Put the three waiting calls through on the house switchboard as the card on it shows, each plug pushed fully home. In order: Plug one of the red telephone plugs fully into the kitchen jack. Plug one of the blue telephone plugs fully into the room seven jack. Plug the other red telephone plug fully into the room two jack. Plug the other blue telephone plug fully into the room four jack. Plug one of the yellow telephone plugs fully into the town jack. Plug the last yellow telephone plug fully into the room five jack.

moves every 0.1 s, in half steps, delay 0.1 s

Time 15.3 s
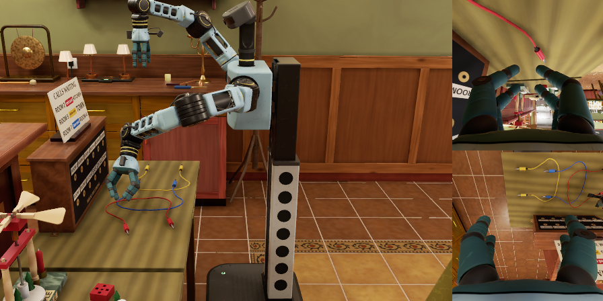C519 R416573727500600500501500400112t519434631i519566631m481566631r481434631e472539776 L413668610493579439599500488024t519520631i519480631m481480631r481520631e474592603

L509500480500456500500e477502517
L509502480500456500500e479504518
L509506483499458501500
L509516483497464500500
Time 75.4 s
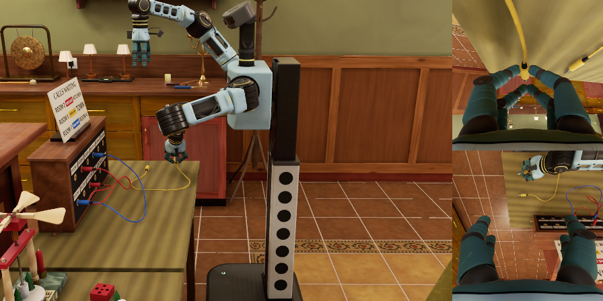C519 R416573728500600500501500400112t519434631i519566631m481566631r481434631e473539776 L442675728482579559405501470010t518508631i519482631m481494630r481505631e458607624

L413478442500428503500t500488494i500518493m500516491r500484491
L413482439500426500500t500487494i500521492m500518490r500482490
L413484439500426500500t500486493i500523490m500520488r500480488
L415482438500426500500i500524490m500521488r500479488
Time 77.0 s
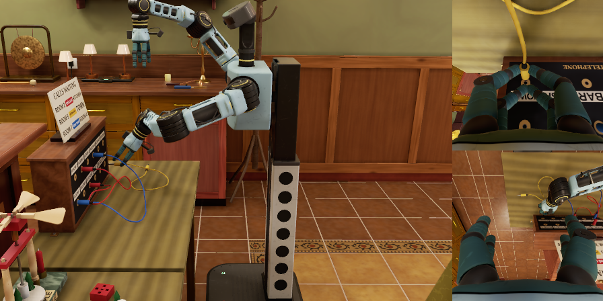C519 R416573728500600500501500400112t519434631i519566631m481566631r481434631e473540775 L393669699439579501499500400009t518508630i519482631m481494630r481505630e457613629

Li501511496
Li501511496
Li501511496
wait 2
L494498500
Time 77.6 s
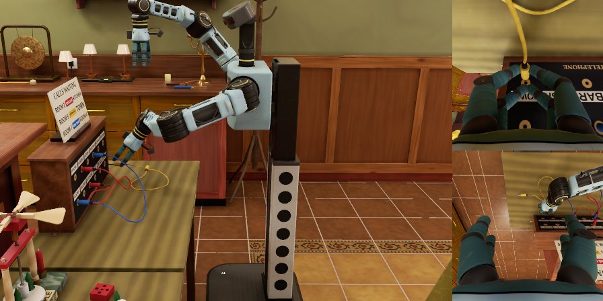C519 R416573728500600500501500400112t519434631i519566631m481566631r481434631e473540775 L393669699439579501498500400010t518508631i519482631m481494630r481506631e457613629

L487498501
L480498500
L475498500
L470498501
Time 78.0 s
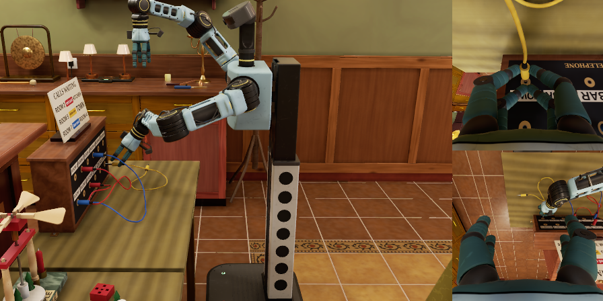C519 R416573728500600500501500400112t519434631i519566631m481566631r481434631e473540775 L390669699439579501498500400010t518508631i519482631m481494630r481506631e456612631

L467498501
L477498500
L487498498500500503500t500492497i501512496m500510495r500489495
Lt500491496i501514495m500513494r500487494
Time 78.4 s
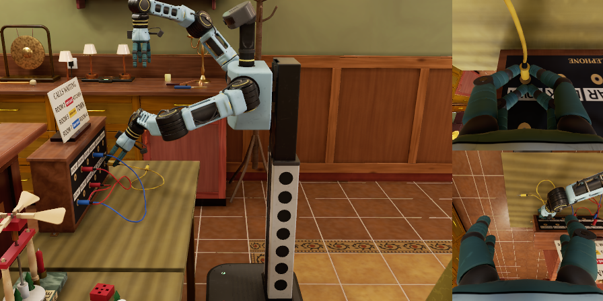C519 R417573728500600500501500400112t519434631i519566631m481566631r481434631e473540775 L386669699439579501498500400010t518508631i519482631m481494630r481506630e456612632

Lt500489495i501517493m500515492r500485492
Lt500488494i501519492m500517490r500483490
Lt500490496i501516494m500514493r500486493
L497500500t500497499i500505499m500505498r500495498
Lt500501500i500499500m500499500r500501500
Lt500504500i500497500m500496500r500503500
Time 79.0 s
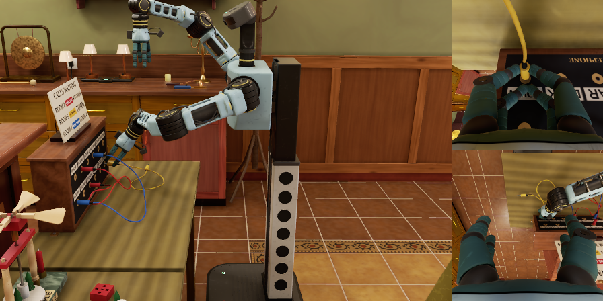C519 R417573728500600500501500400112t519434631i519566631m481566631r481434631e473540775 L385669699439579501498500400011t519509631i519481631m481493631r481506631e456612632

Lt500505500i500495500m500495500r500505500
L501500501t500510500i500492500m500491500r500510500
L511500503t500507500m500491500e499496501
L525498506500498503500i500499500r500507500e500496497
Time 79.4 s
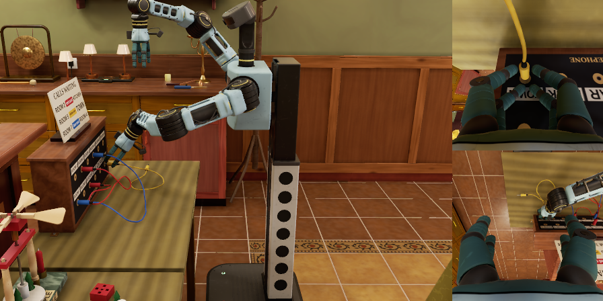C519 R416573728500600500501500400112t519434631i519566631m481566631r481434631e473540775 L385669699438579501498500400027t519517631i519475631m481486631r481514631e456612632

L534498509i500504500r500504500
L528500506500498503500i500508500
hold
L506500500
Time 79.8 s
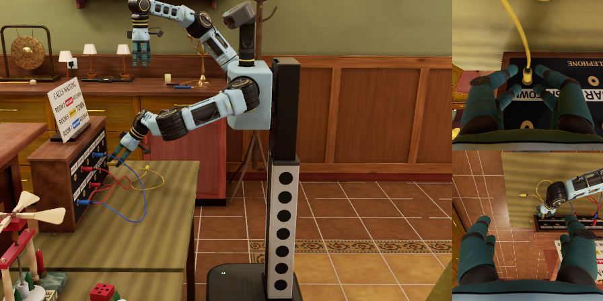C519 R416573728500600500501500400112t519434631i519566631m481566631r481434631e473539775 L390669700437578500499500400022t519518631i519480631m481482631r481518631e456612632

hold
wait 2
L501498501t500495500i500504500m500504500r500496500
L499500501
Li500504500r500496500
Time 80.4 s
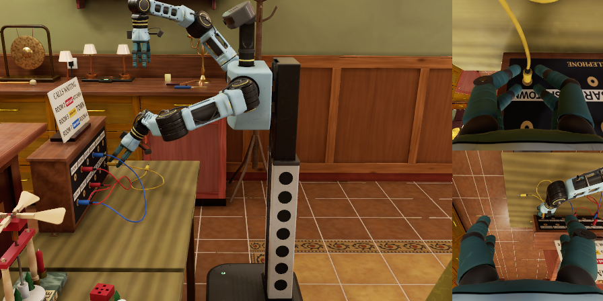C519 R416573728500600500501500400112t519434631i519566631m481566631r481434631e473539775 L390669700437578500499500400017t519516631i519483631m481484631r481517631e456612632

L499500501t500496500i500504500m500504500r500495500
L499498501i500504500
L497498500t500499500i500501500m500501500r500499500
L492498500t500495498i500508497m500507497r500493497
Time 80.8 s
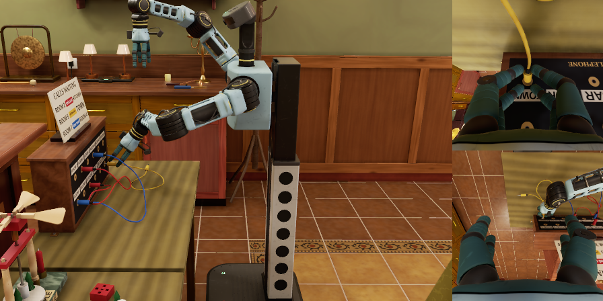C519 R416573728500600500501500400112t519434631i519566631m481566631r481434631e473539775 L389669700437578500499500400008t519512631i519488631m481488631r481512631e456612632

L486498500t500490496i500514494m500514494r500486494
L480498500t500491497i500513495m500512495
L475498500t500496499i500506498m500502500r500497499
L472500500
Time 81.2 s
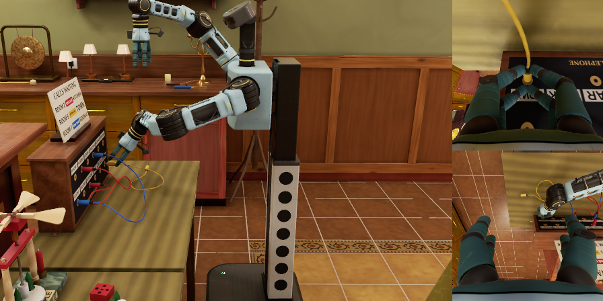C519 R417573728500600500501500400112t519434631i519566631m481566631r481434631e473540775 L387669700437578501499500400004t519509630i519490630m481494628r481506628e455612633

L472502500
hold
hold
hold
